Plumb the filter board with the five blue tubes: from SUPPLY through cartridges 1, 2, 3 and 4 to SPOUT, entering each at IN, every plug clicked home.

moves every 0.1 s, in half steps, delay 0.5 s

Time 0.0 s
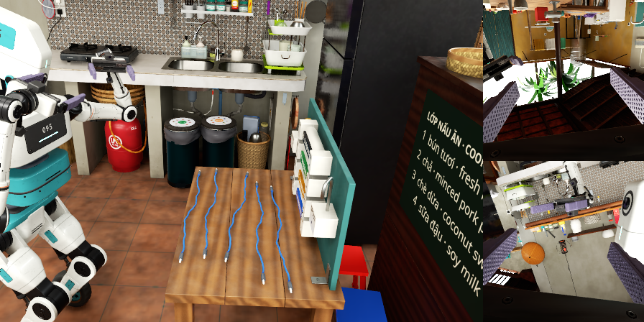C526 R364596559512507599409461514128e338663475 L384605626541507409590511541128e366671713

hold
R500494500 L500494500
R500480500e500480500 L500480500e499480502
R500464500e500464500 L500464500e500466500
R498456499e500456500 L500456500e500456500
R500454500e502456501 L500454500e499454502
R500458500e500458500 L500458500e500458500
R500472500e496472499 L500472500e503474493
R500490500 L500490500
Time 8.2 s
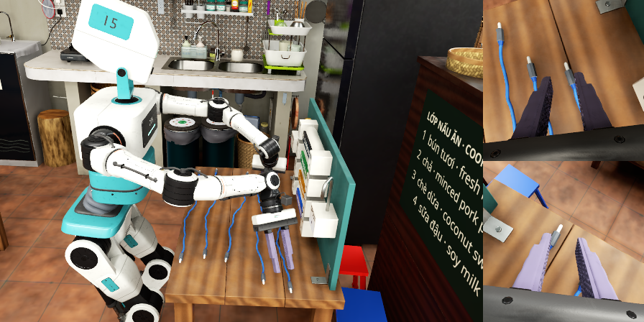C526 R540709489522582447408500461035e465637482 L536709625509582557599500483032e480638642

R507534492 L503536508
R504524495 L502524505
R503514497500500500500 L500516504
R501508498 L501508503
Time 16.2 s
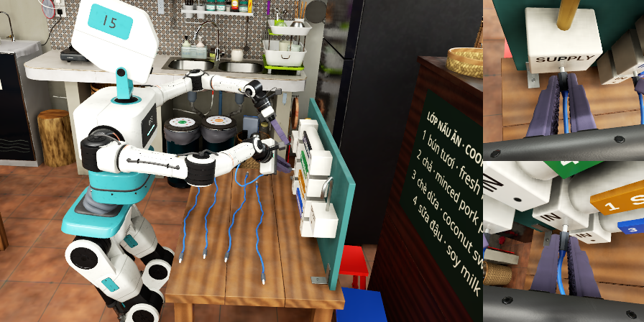C526 R552686612557559557499570429012e476638510 L554675650557579479500474403012e452627703

R515504499 L541490505498498482500
R524504498501502498500 L541490505
R536502496501504496500 L539490504500496489500
R538498495500506496500 L528496504498498493500
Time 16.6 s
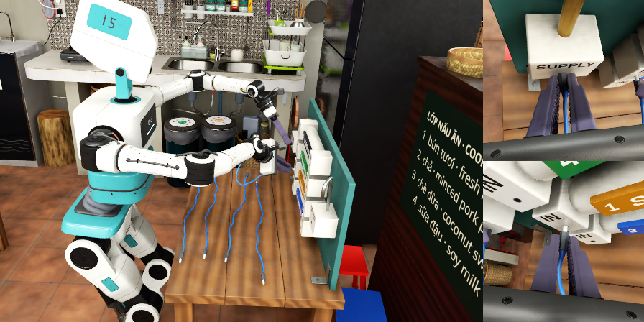C526 R553686612558558557499570429012e476638510 L556675650556580480501475403012e454627701

R541494492500506494500 L516500502498500495500
R547492490 L515502501
R551490485
R552492487502510490500
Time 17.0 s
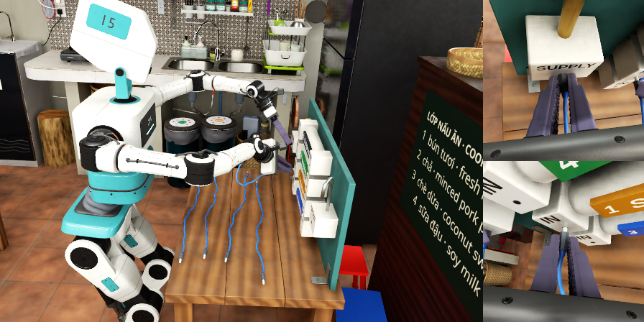C526 R554686612558558557499570429012e476638511 L556675650557579480501475403012e454627701

R548494492500514489500
R544494491
R540492490501506492500
R529496492501502496500 L513502500
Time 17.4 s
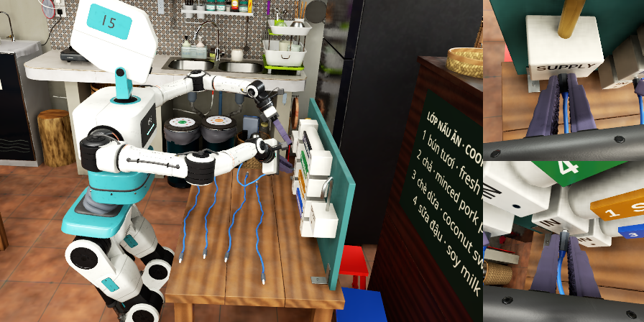C526 R555686612557559558499570429012e476638511 L556675650558579479500474403012e453627702

R515498495503500499500 L510500502
R512500496
hold
L510498502
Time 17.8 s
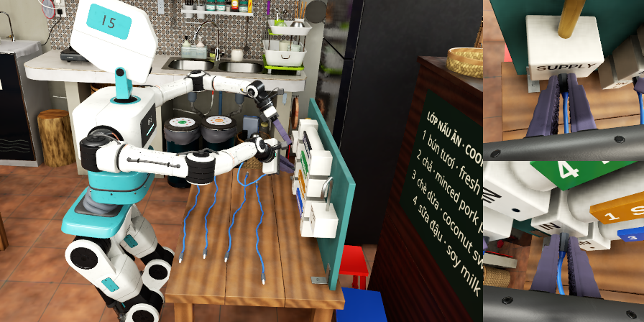C526 R556686612559558556499570428012e476638512 L556675650558579479500474403012e453627702

hold
hold
R504500500500500500500 L502500501501500498500
R497502501499500502500 L496502500502500501500
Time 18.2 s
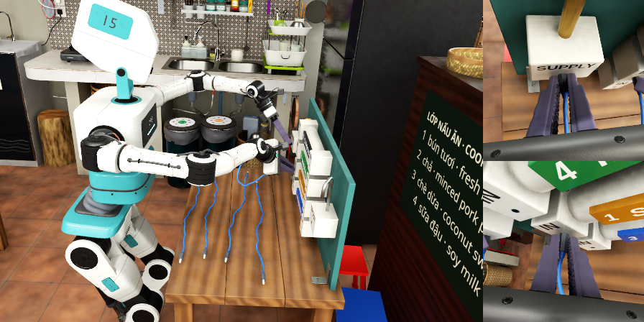C526 R556686612558558557499571429012e476638511 L556675650558579479500474404012e453627702

R496502500499500502500
hold
hold
R496502500499500502516 L496502500499502502516
hold
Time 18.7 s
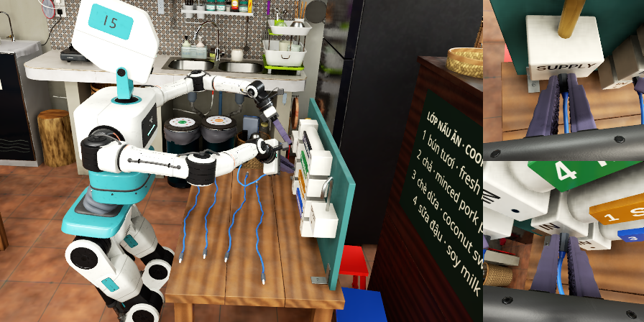C526 R556686612558558557499571429012e476638511 L556675650558579479500474403012e453627702

hold
hold
hold
hold
hold
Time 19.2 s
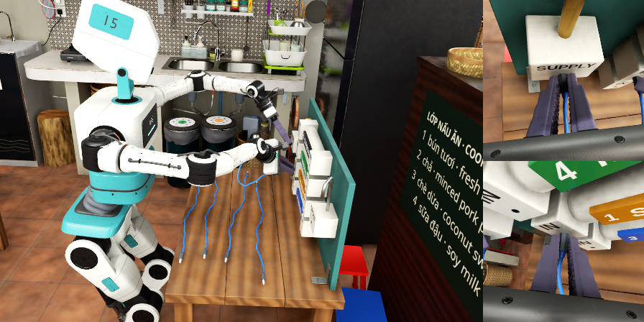C526 R556686612558558557499570429012e476638511 L556675650558579479500474403012e453627702

hold
R490488488497506503500 L490484505502492501500e492482503
R479480471494512504500 L478470509501484503500e490474505
R472476451491522507500 L467462507503478503500e490478505
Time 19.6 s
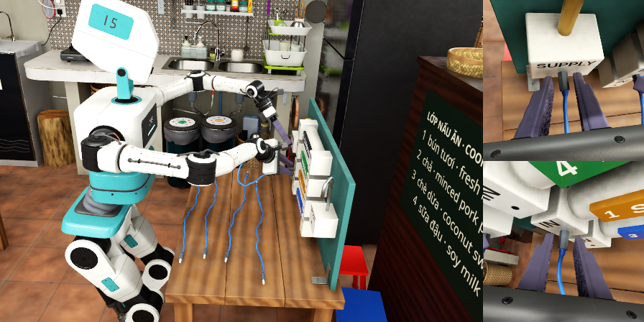C526 R555686612557559557499570429028e476638511 L555675650557579479500474403028e452627702

R471482436489530513500 L465466502505470504500
R473494424486532514500 L469478491505466504500
R477508414486532514500 L474492479506466507500
R481518408486532514500e492476476 L476500472506464507500
R483522404484532515500 L478504468504464506500
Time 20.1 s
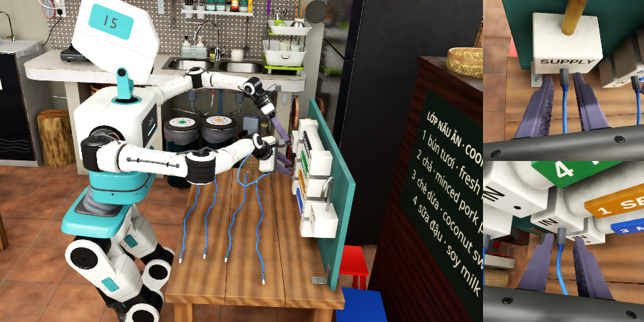C526 R551683606560563549489567427028e475633507 L551670651558580486510475404028e451623703

R483522404484534515500 L479508466504466506500
R481526403486534514500 L479510466505466504500
R481526403486532514500 L479510464505464504500
R481526403484532513500 L479510464505464504500
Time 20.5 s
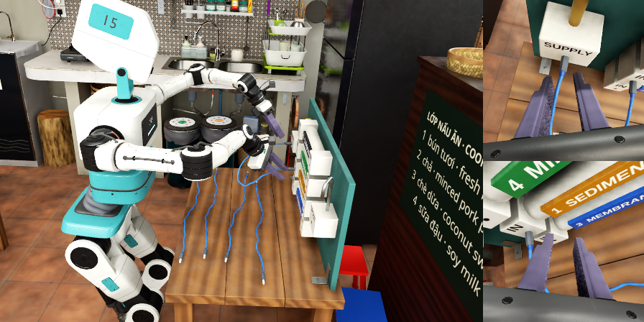C526 R546684588563573527465558426028e473627501 L545667647556583505536480409028e455618698

R482526406484534513500 L479512464504464506500
R482526406486534514500 L477514464504466506500
R481526403485534516500 L478514462504466506500
R478526404484532515500 L480512463505464504500
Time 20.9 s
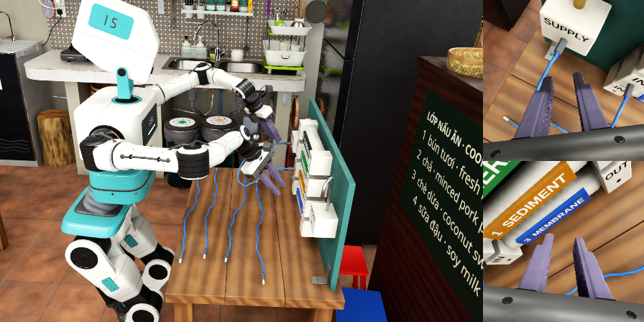C526 R541689566558581503441545433028e472625496 L540669640550584522560485421028e464615687

R480524405484532513500 L480512463505466504500e523494427
R480524405486534514500 L478512462503466503500e519492426
R478524406486534514500 L478510462503466503500e515492427
R478524406484532513500 L478512462504466506500e510490423
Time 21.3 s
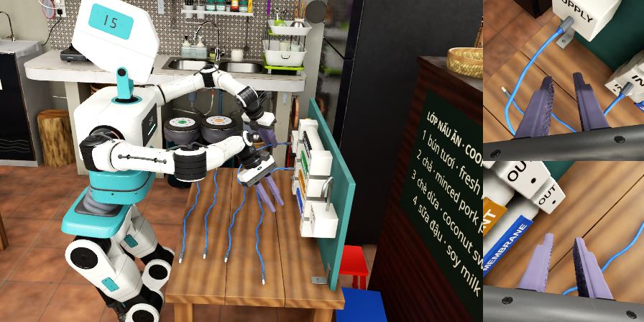C526 R537695545547586481421531446028e470625493 L535671632538585537580490440028e472613672

R478524406484532513500 L480512463504466506500e504488420
R478522411487532512500 L480512463505466504500e502496422
R479524419487530512500 L480512467505468504500e499504429
R483526432488526510500 L483512472503472503500e497504439
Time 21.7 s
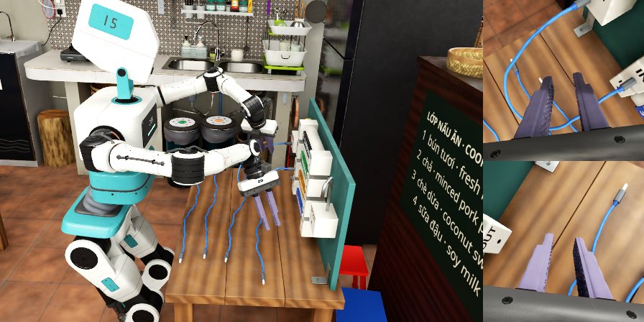C526 R532700524530587461408517466028e469626490 L530674623524584549593495464028e476612655

R490524460491518507500 L490510481502480501500e498506459
R496518483494512504500 L495506492502490501500e498502478
R498510495 L498504499500496500500
hold
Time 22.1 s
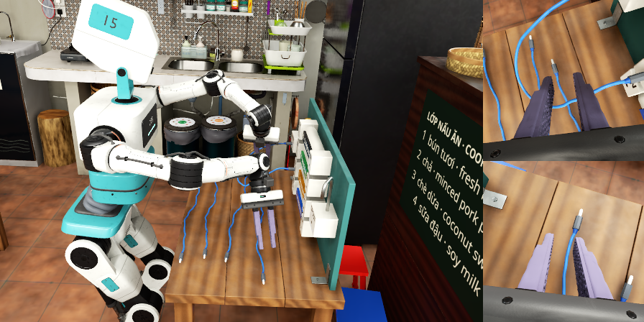C526 R527705504510584447401504488028e469630488 L526677615507582556599499489028e477611638

R500500500
hold
R500504500
R503520493
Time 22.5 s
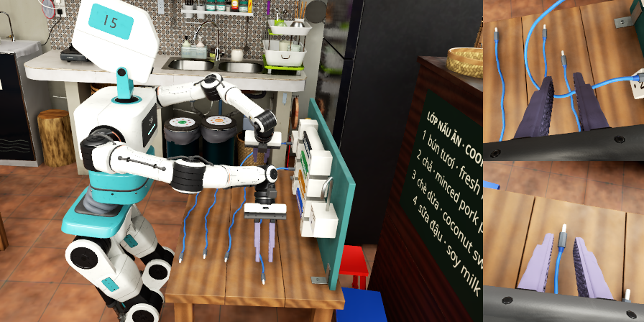C526 R525709498501582443400500498028e470632490 L524678613500582558600500499028e476612631

R503538486500502500500
R501542485
R500536489
R499528491
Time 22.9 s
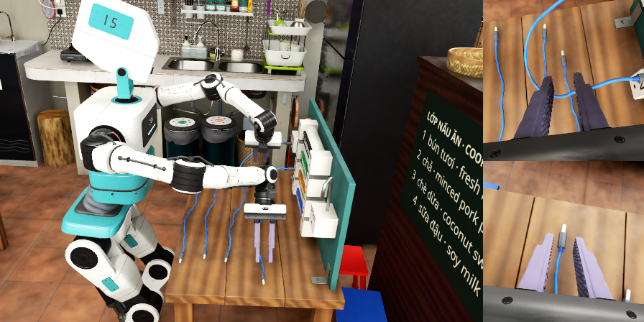C526 R525710498502582443400500498028e470632490 L524678613501582557600500499028e476612632

R500520494
R501512496
R501506498
R500504500
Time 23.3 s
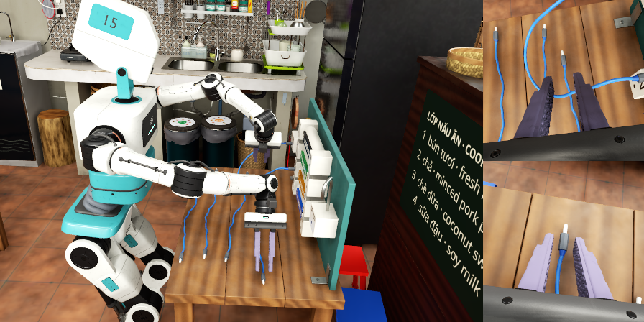C526 R526718495501582443400500499028e470637490 L524678613501582557600500499028e476612632

hold
hold
R500504500500500500472
hold
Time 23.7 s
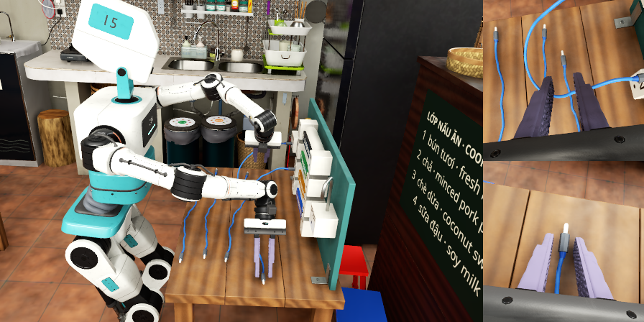C526 R526721494501582442400500499028e470638490 L524678613501582557600500499028e476612632

hold
hold
hold
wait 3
R501494492 L501504485
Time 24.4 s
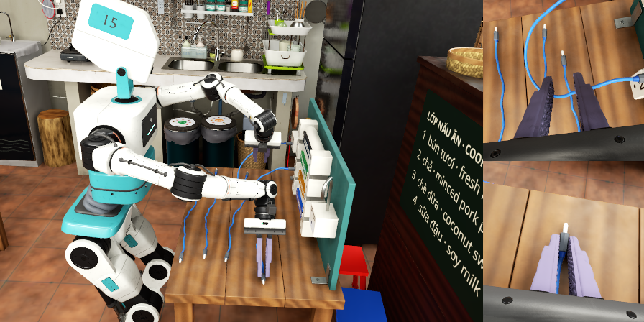C526 R526721494501582442400500499012e470638491 L524678613501582557600500499028e476612632

R501486481 L501512470
R500480455 L500530461
R500480432 L500548461
R502484411 L501570468
R501490402 L502586477
R501496406 L501592485
